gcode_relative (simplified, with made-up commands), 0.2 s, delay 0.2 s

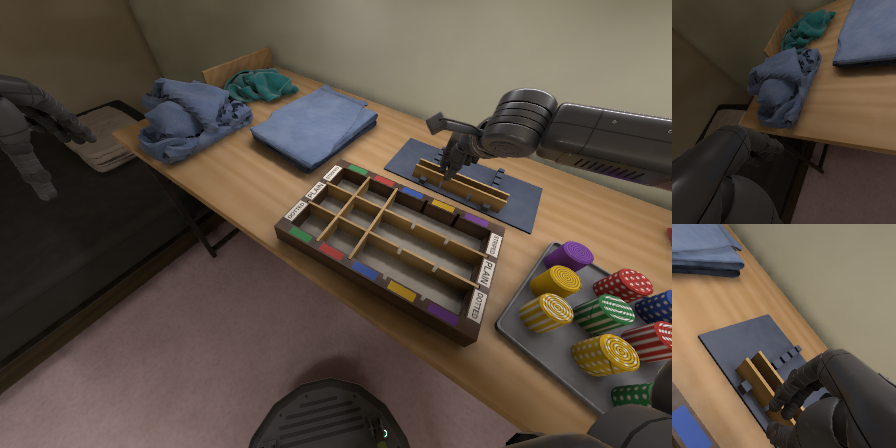R 535 -362 96, 7 -3 -100, 92 -38 7, 8, tips 15 35 125, 23 58 126, 6 58 125, -10 40 66, -21 39 60. L 497 284 237, 0 0 -100, -100 0 0, 96, tips 15 12 123, 21 -106 124, 4 -106 125, -13 -107 122, -28 -104 102. Base. Head -11 43. Camera 154 -16 466, 59 -14 -79, -19 -98 3

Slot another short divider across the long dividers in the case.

T1 G91 G1 X9.3 Y-24.0 Z-5.2 A-0.2 B-0.8 C-7.6 S7.3
